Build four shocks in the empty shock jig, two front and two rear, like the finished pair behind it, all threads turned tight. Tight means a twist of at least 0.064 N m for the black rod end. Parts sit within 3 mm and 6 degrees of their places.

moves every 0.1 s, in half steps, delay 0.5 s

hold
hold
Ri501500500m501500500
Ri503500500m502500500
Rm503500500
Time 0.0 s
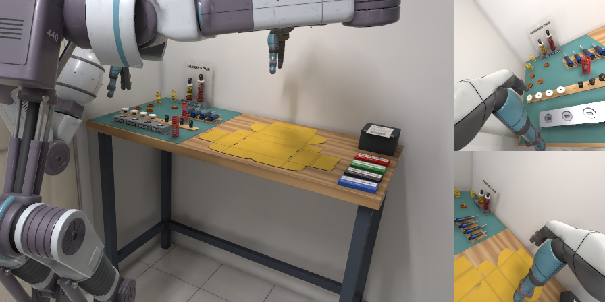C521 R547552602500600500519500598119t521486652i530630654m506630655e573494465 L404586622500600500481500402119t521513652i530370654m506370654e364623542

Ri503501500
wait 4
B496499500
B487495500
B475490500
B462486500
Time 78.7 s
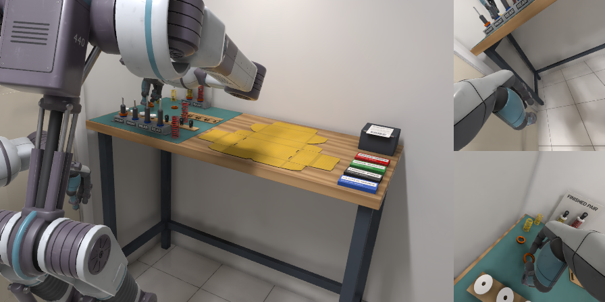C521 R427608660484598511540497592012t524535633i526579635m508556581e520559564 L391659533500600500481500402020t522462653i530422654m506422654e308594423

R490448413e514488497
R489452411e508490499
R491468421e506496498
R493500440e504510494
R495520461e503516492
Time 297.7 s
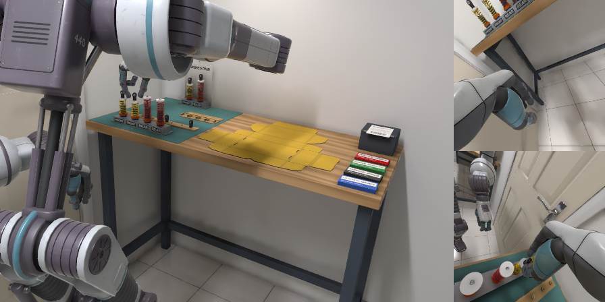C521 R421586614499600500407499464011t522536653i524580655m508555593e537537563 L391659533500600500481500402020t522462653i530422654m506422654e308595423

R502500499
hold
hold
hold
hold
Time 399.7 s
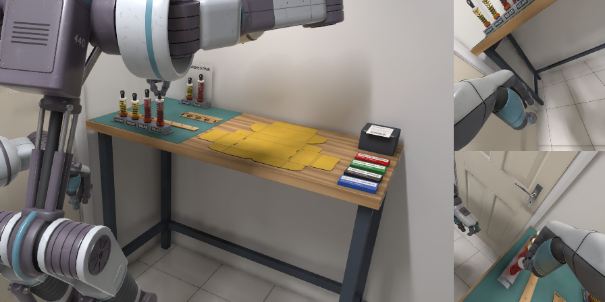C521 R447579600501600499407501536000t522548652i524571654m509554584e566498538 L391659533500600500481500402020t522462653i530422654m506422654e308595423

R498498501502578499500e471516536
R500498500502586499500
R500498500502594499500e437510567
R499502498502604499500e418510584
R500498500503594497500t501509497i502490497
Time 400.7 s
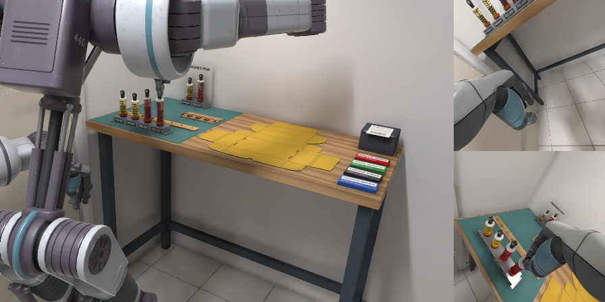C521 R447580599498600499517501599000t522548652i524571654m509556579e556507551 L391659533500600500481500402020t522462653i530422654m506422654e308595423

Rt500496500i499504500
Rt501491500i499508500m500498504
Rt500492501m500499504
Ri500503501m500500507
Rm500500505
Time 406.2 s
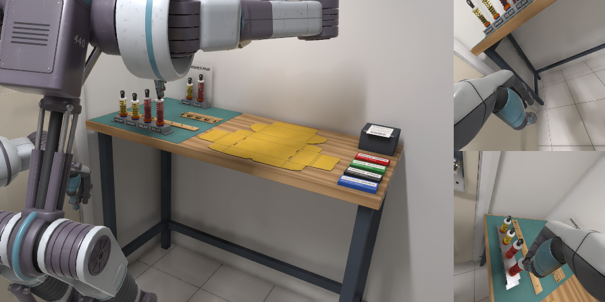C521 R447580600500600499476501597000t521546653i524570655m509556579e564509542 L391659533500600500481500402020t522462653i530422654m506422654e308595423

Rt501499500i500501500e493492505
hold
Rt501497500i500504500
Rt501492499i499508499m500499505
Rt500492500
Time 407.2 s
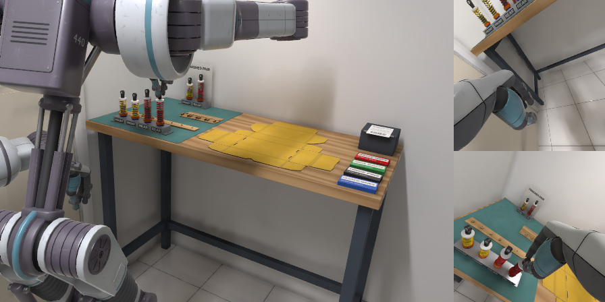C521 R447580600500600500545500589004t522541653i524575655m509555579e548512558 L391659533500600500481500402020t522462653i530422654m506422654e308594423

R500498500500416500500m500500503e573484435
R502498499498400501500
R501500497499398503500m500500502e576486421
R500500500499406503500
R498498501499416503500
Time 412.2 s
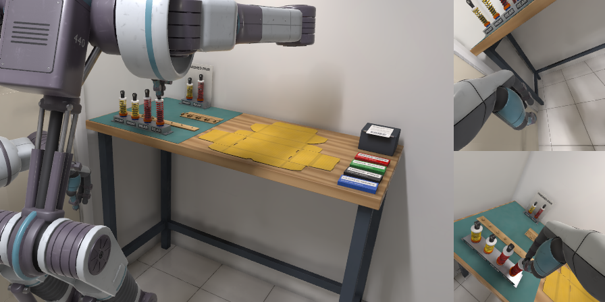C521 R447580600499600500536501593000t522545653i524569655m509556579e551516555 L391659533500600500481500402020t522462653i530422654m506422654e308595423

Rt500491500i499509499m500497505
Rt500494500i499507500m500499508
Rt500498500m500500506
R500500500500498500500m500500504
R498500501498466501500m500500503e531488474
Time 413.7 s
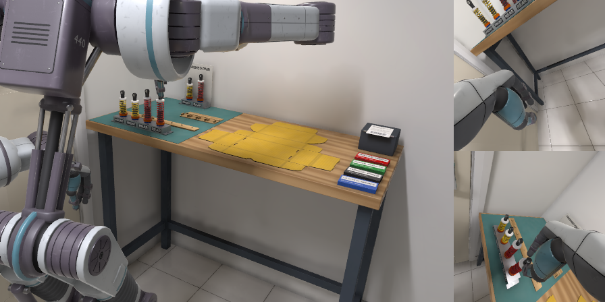C521 R447580599502600500468501595011t522536653i523580655m509553592e565512542 L391659533500600500481500402020t522462653i530422654m506422654e308595423

R499498503499436503500
R498502501498436501500e488558518
R498500501496432502500e480574525
R497502499496424502500
R498498501498416501500
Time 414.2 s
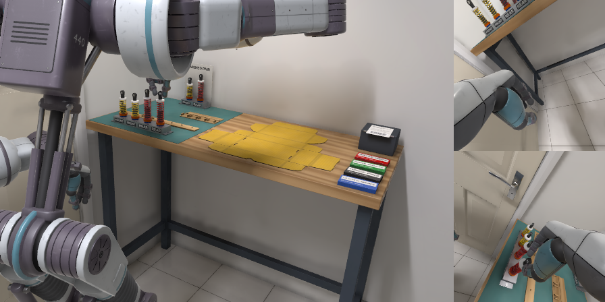C521 R446580599501600500417501555011t522536653i523580655m508554593e569506536 L391659533500600500481500402020t522462653i530422654m506422654e308594423

R497502499497408499500e439524562
R497500499499400498500t500502500i500498500
R498498501499396498500t500503499i500497499e419506572
R500500500497396497500t499500500i499500500
R500500500498396496500t500502500i500498500e412494569
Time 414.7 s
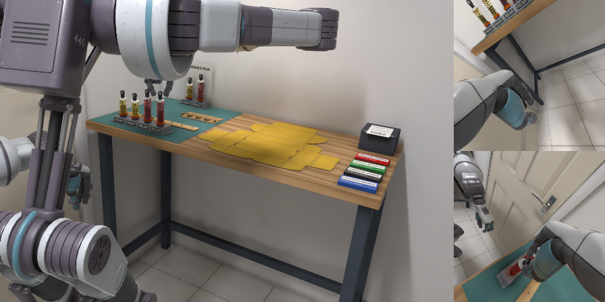C521 R446579599500600501400500497011t522536653i523580655m508554593e565517542 L391659533500600500481500402020t522462653i530422654m506422654e308595423

R499500498498408496500t500503501i500497501
R497498499498446496500
R500498500500496496500t500504500i501495500
R503500501500552496500t500505500i501494500e536496477
R503500501499594498500t500503499i501496499
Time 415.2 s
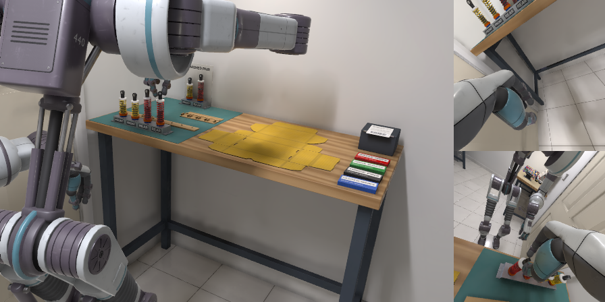C521 R446579599499600501440500420008t522538653i523578654m508554593e547522558 L391659533500600500481500402020t522462653i530422654m506422654e308594423

R503500501500612500500t500510497i501490497m501500498e587500434
R502500499501614502500t502516495i503484494m501499496
R500498500503610503500t502519494i503482493e584484424
R500498500503604503500t502518494i503482493m500500496
R500498500503592503500m500500496e557472440
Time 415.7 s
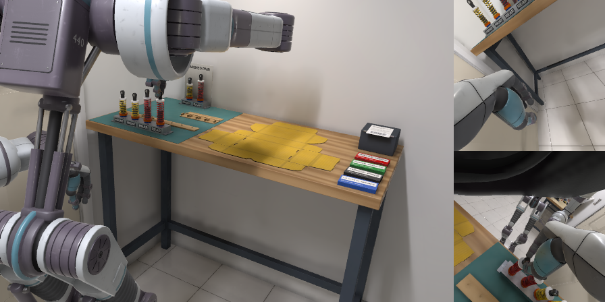C521 R446580599500600500463500407001t522542653i524573655m508554593e540521563 L391659533500600500481500402020t522462653i530422654m506422654e308595423

R502500499502580504500m500500496
R502498499502574504500m500500496e533466460
R502498499502572504500i503483494m500500496
R500498500503568501500
R500500500502566499500t501516495m500500496e510502487
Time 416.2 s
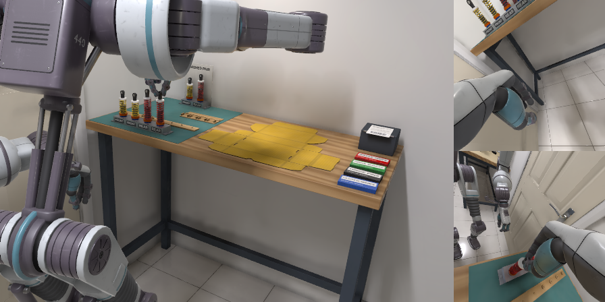C521 R446580600502600500402502480000t522546653i525570654m509554589e561518546 L391659533500600500481500402020t522462653i530422654m506422654e308595423

R500500500503566501500t501515495i502484494m500501497
R500500500503568501500t501514496i502486495
R502498499502570499500t501512496i502487495m500502498
R500498500502576499500t501511496i502489496e478512526
R500498500504584498500t501510496i502490496
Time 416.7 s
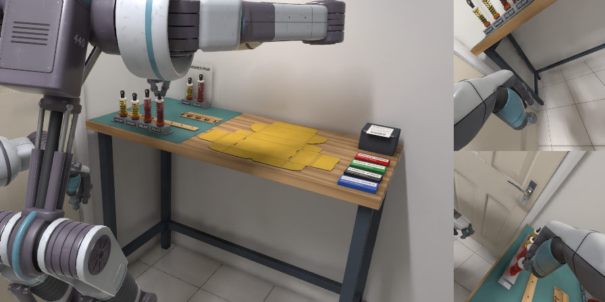C521 R447580600501600499411501546000t522546652i525570655m509554583e569511537 L391659533500600500481500402020t522462653i530422654m506422654e308595423

R498498501504592498500t501510497e447512561
R500500500502602499500t501511497i502488496
R500498500501606497500e410516587
R498498501503582497500t500505499i500495499
R498498501502546495500t500500499i500500499
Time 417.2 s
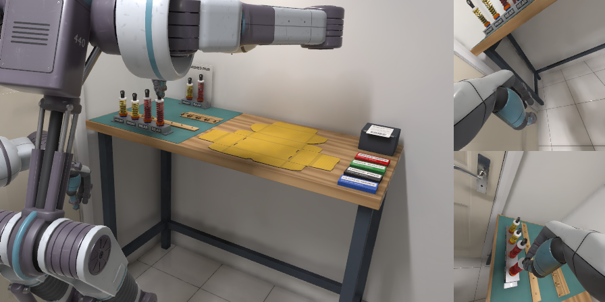C521 R447580599500600499455501589000t522546653i524570655m509556579e567515538 L391659533500600500481500402020t522462653i530422654m506422654e308595423

R502498499500520496500t500499500i500501500
hold
Rt500499500i500501500
Rt501498500i500502500
Rt500493499i499507499m500500502
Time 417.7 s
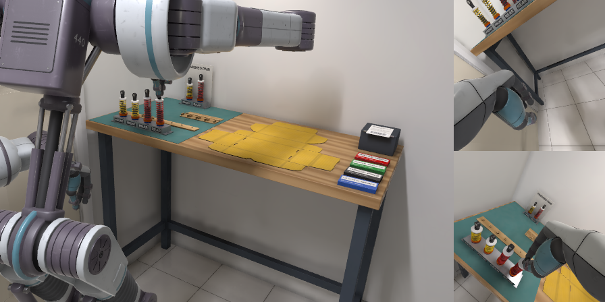C521 R447580600499600500536501593000t522546653i524570655m509556578e551519555 L391659533500600500481500402020t522462653i530422654m506422654e308595423

Rt500493500i499507500m500499506
Rm500496507
Rt500498501m500499506
hold
R498502501500484500500m500500503
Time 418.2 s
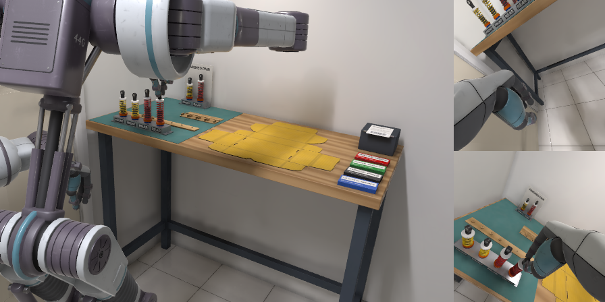C521 R447580599500600500545500590001t522543653i524572655m509556578e548520557 L391659533500600500481500402020t522462653i530422654m506422654e308594423

R498502501498446501500m500500503e549484460
R500500500498414501500
R502498499501400502500m500500503e584478420
R502498499501400502500
R500498500499408503500m499500503
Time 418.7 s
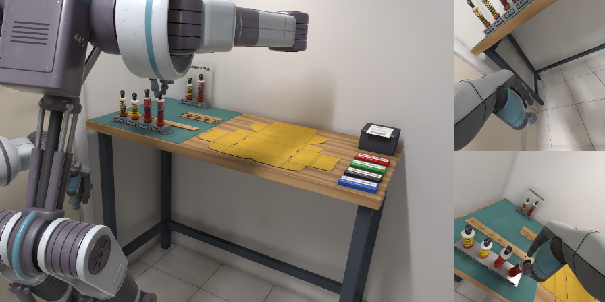C521 R447580600500600500544500590010t521536653i523579655m509554586e548520557 L391659533500600500481500402020t522462653i530422654m506422654e308594423

R498500501499414503500m499501503e542484450
R498500501500422504500e527468465
R500498500498430505500
R501498502497436503500e504474494
R501502502499436503500
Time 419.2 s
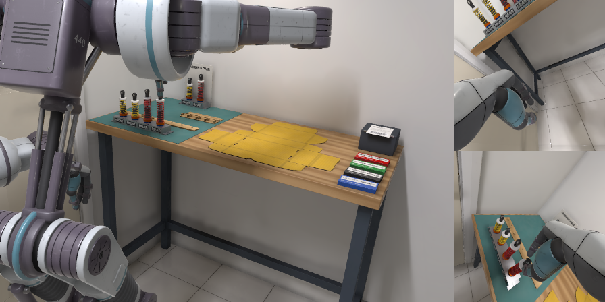C521 R447580599502600500476501597010t521537653i523579655m509554590e563515543 L391659533500600500481500402020t522462653i530422654m506422654e308595423

R499498503499436503500
R498500501498436501500e487534516
R498500501498432501500e481568523
R497500499498426501500
R497502499497420499500
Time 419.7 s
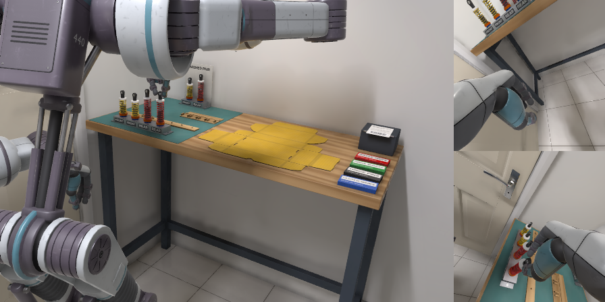C521 R446580599501600500420501560010t521537653i524579655m508555593e569509536 L391659533500600500481500402020t522462653i530422654m506422654e308594423

R498498501497410499500
R497500499497402499500t500502500
R497500499497398499500i500499500e421512571
R497500499497396497500t500507499i500495499m500500498
R500498500497396497500t500502500i500498500m501500500e413492568
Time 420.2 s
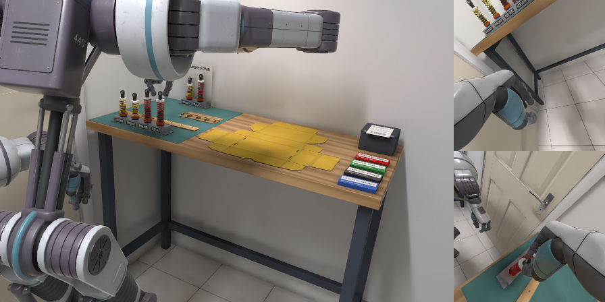C521 R446580599500600501400500502010t521537653i524579655m508555593e565519541 L391659533500600500481500402020t522462653i530422654m506422654e308595423

R499500498498402496500t500505500i500497500
R498498501498434496500i500498501m500500501
R497498499498478496500t500504500i501497500
R502498499499536498500t500503500i501496500e524496486
R502500499502584499500t500502499
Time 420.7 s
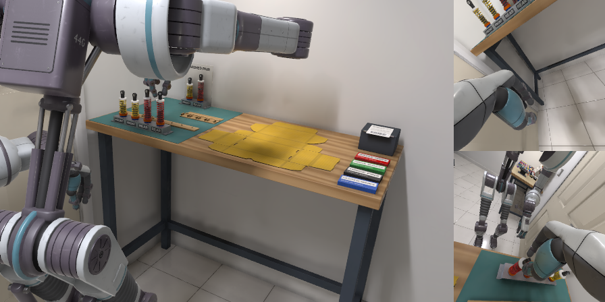C521 R446580599499600501434500425007t522539653i524578655m508555593e549524556 L391659533500600500481500402020t522462653i530422654m506422654e308595423

R504502500500608500500t501509497i501491497m500500497e584502437
R503500501501614502500t501516495i502485495m500499496
R501500502501610502500t503519493i503482493e585490424
R500498500501606502500t502518494m500500496
R500498500502596504500m500500496e564474435
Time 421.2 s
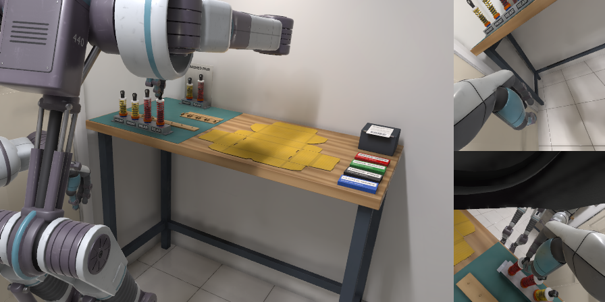C521 R445580599500600500466500406000t522545653i524574655m508555593e540523563 L391659533500600500481500402020t522462653i530422654m506422654e308595423

R500500500503584503500m500500496
R502498499503576503500m500500496
R500498500503572503500
R500498500503570503500m500500496
R499500498503570501500
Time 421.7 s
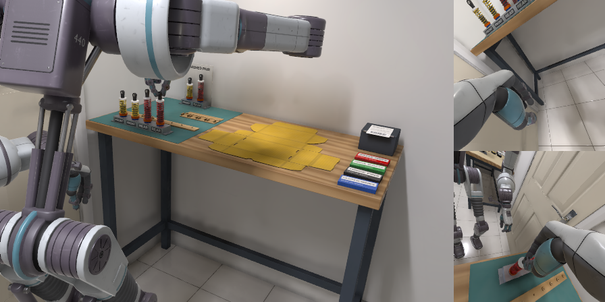C521 R446580600502600499403502476000t522548652i525571654m508554589e560522546 L391659533500600500481500402020t522462653i530422654m506422654e308594423

R499500498501570502500t502516494m500500497
R500498500503570501500m500501498
R503498501502572499500
R500498500502576499500
R500498500502584499500
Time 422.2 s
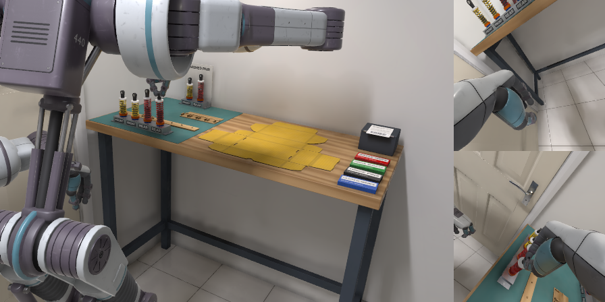C521 R446580600501600500410501544000t522548652i525571654m508554583e569515536 L391659533500600500481500402020t522462653i530422654m506422654e308594423

R500498500502592499500e446516559
R500498500502602499500
R498498501503606497500t502514495i502485495m500501499e410518587
R497500499503582497500t501506498i501494498
R497498499502546495500t500499500i500501500m500499500
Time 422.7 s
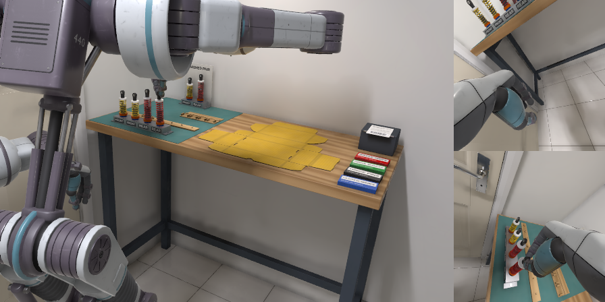C521 R447580600500600499455501589000t522548652i525571654m509555580e568518538 L391659533500600500481500402020t522462653i530422654m506422654e308595423

R502498499500520496500m500499501
Rt500499500
Ri500500499
R498500501500500500500t501498500i500502500
Rt500493500i499507500m500500502
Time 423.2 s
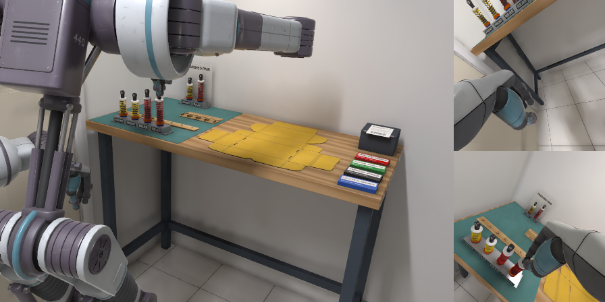C521 R447580600499600500536501593000t522548652i525571654m509556579e551524554 L391659533500600500481500402020t522462653i530422654m506422654e308594423

Rt500490500i498508500m500497505
Rt500492500i499505500m500499509
Rt500497501m500501506
Rm500501504
R500500500500498500500m500500503
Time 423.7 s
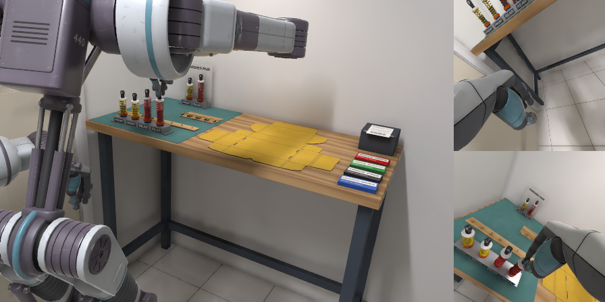C521 R447580600500600500545500590000t522545653i525573654m509555580e548525556 L391659533500600500481500402020t522462653i530422654m506422654e308594423

R500500500500468500500m500500503e529484477
R500500500500428500500m500500503
R502498499500404500500i499500501m500500503e584476424
R501500497498398501500m500500502
R500500500499402503500e568480429
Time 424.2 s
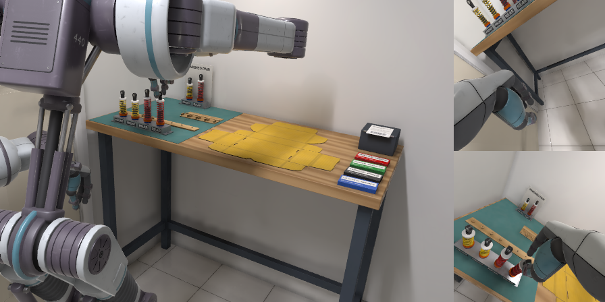C521 R447580600500600500545500590011t522536653i524580654m509554588e548525556 L391659533500600500481500402020t522462653i530422654m506422654e308594423

R499498503500408504500
R498498501500416504500
R498498501500424504500e520470475
R500500500497430503500
R501498502499434503500
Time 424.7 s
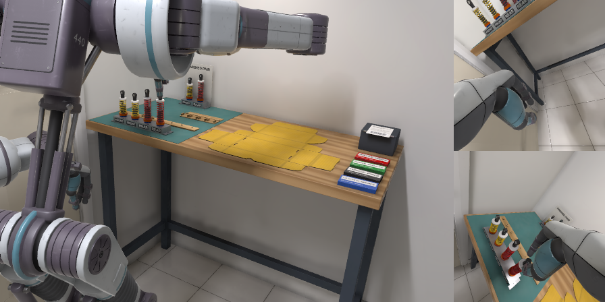C521 R447580599502600499485501599010t522537654i523581655m509554592e562520544 L391659533500600500481500402020t522462653i530422654m506422654e308594423

R499500503499434503500
R499500503498434501500
R498500501496432502500e478552524
R497500499496424502500e468568533
R497502499498416501500
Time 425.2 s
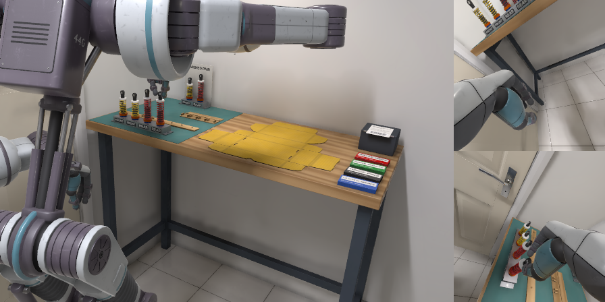C521 R446580599501600500422501563010t522537654i523580655m509554593e569513536 L391659533500600500481500402020t522462653i530422654m506422654e308595423

R498498501498408501500
R497500499497402499500e431518568
R497500499497398497500
R498498501498402496500e421498570
R498500501497434499500
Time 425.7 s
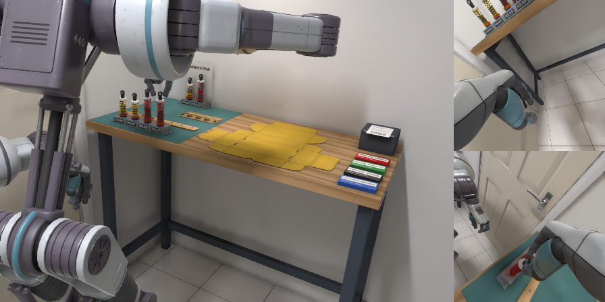C521 R446580599500600500400500505010t522537654i523580655m509554593e566522540 L391659533500600500481500402020t522462653i530422654m506422654e308595423

hold
hold
hold
hold
hold
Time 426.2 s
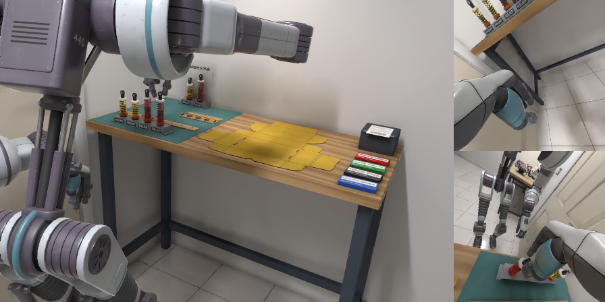C521 R446580599499600501432500427010t522537654i523580655m509554593e549527555 L391659533500600500481500402020t522462653i530422654m506422654e308594423

hold
hold
R501500497502454499500t500504500i501495500e466494527
R503500497500414500500t500506500i501493500
R497500499499432498500t500506500i501493500
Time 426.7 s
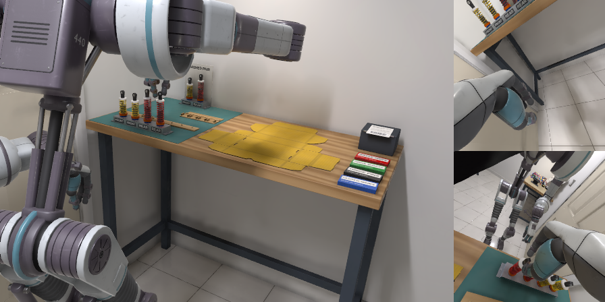C521 R446580599500600500441499420010t522537654i523580655m509554593e546527558 L391659533500600500481500402020t522462653i530422654m506422654e308594423

Rt500506500i501493500
R501500497t500503499i501496499
R503500497500506500500t500509497i501490497m500500498e504494498
R501500497500546500500t500502499i500497499m500501500e532498478
R498500501500588500500t500501500i500499500
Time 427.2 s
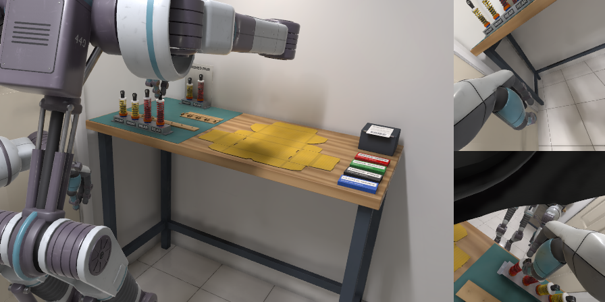C521 R447580599499600500467500406005t522540654i524577655m509554593e540526562 L391659533500600500481500402020t522462653i530422654m506422654e308595422

R501500502500610500500t501506498i501494498m500500499e585506434
R503502501501614502500t502512496i502488496m500500496
R503500501503610503500t502513496e587490423
R503500501503606503500m500500496
R501498502502596504500t502511497m500500496e566478434
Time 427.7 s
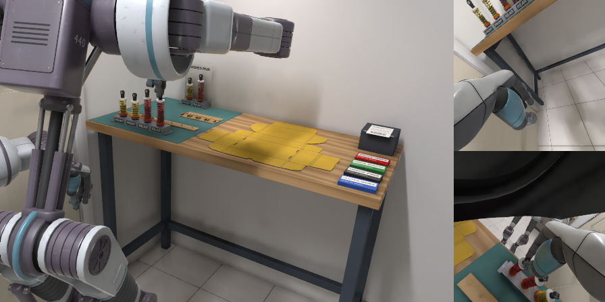C521 R446580598500600500466500406000t521545653i524570655m509554592e540526563 L391659533500600500481500402020t522462653i530422654m506422654e308595423

R500500500502584504500m500500496
R500500500503578503500t502510497m500500496
R500498500503574503500i501491497m500500496
R502500499503572503500t502509497m500500496
R501500502503572501500i501492497m500500496
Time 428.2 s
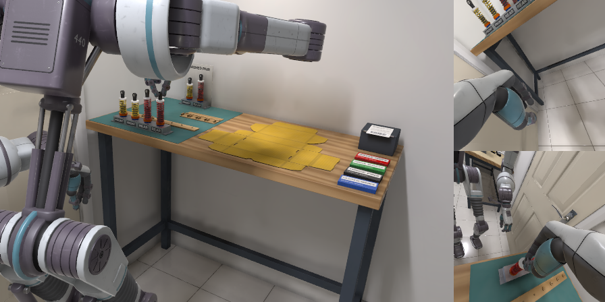C521 R446580599502600500403502477000t521546653i525569655m509555588e560524546 L391659533500600500481500402020t522462653i530422654m506422654e308594423

R500500500503574501500t502508498m500501497
R500500500502574499500
R501498502503576501500t502510497i501491497
R501498502503582501500t503511497i502490497
R500498500502588499500
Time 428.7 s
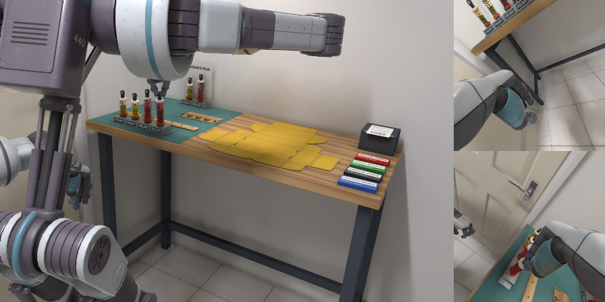C521 R446580599501600499411501546000t521546653i524569655m509555582e569519536 L391659533500600500481500402020t522462653i530422654m506422654e308595423

R500498500501596497500e438514569
R498498501501604497500t502509497i501491497
R498498501503600497500t501506498i500494498e411518582
R498498501503568497500t500501500i500499500e431506559
R500498500502534495500t500499500i500501500e461488536
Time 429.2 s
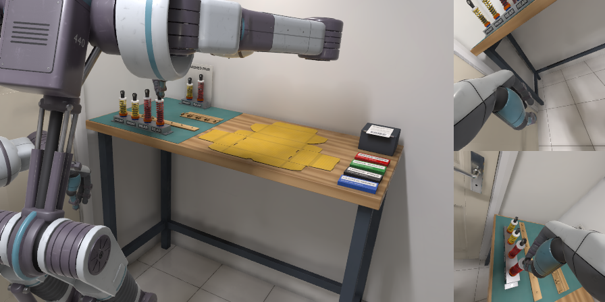C521 R447580599499600499461501592000t521546653i524569655m509556579e567523538 L391659533500600500481500402020t522462653i530422654m506422654e308595423

R504498498500514496500
Ri500501500
Rt501499500i500501500
Rt501497500i500504500
Rt501492500i499509500m500498504
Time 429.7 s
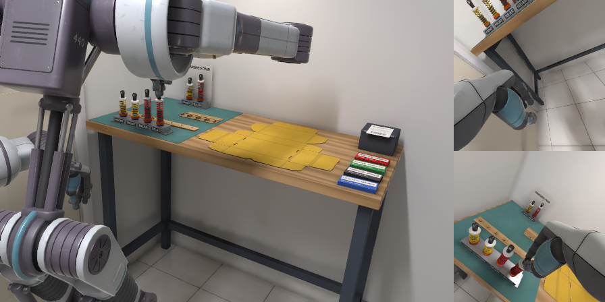C521 R447580600499600500539501592000t521545653i524570655m509556579e550528554 L391659533500600500481500402020t522462653i530422654m506422654e308595423

Ri499508500m500497506
Rt500495500m500499509
Rm500500505
Rm500500503
Rm500500503
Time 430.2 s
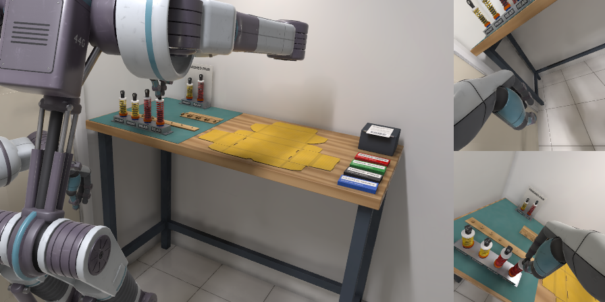C521 R447580599500600500545500589001t521543653i525572655m509556579e548526556 L391659533500600500481500402020t522462653i530422654m506422654e308595423

R498502501500482500500
R498502501498442501500m500500503e553482456
R500500500498410501500m500500503
R504498498501398502500e585476417
R501498497499400503500m500501502
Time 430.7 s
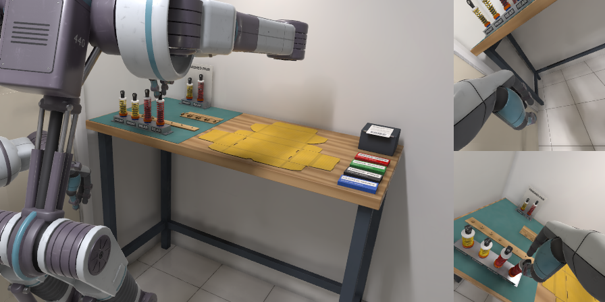C521 R447580599500600500545500589010t522536653i524580655m509554587e548526557 L391659533500600500481500402020t522462653i530422654m506422654e308595423

R499498498499406503500
R498500501500414504500e540480451
R499500503500422504500
R501498502500428504500e513464484
R500500500499430503500
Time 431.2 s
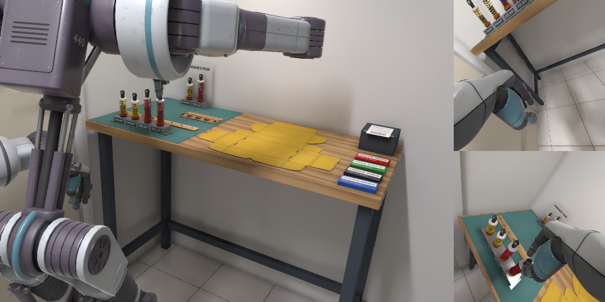C521 R447580600502600500492501600011t522536653i524580655m509553592e561522545 L391659533500600500481500402020t522462653i530422654m506422654e308595423

R500498500499432503500
R498500501496432502500
R498498501496430502500e481550521
R498500501498422501500e471572529
R499502498498416501500
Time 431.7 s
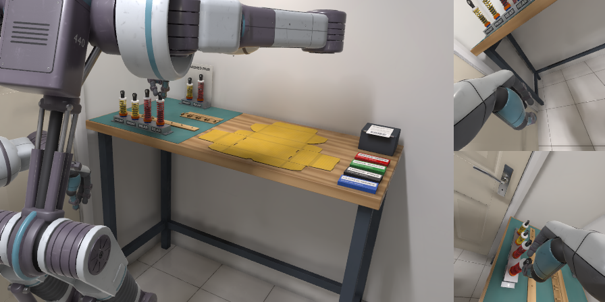C521 R446580599501600500425501566011t522536653i524580655m509554593e569516535 L391659533500600500481500402020t522462653i530422654m506422654e308595423

R497500499498408501500
R496498500497402499500i500499500e432518567
R496498500497398499500t500501500
R497498499497396497500t500506499i500493499m500500499e418500573
R499502498497396497500t500502500i500498500m499500500
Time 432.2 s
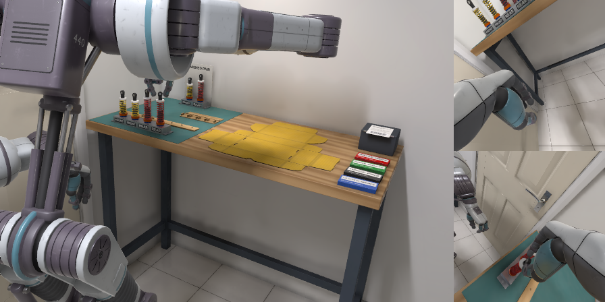C521 R446580599501600501400501508011t522536653i524580655m509554593e566522539 L391659533500600500481500402020t522462653i530422654m506422654e308595423

R500498500498398496500t500504500i500496500e416488565
R497498499498426496500i500497501m500500501
Rt500503500i501495500
R500500500499524498500t500504500i501495500
R503502501500576500500e555502460
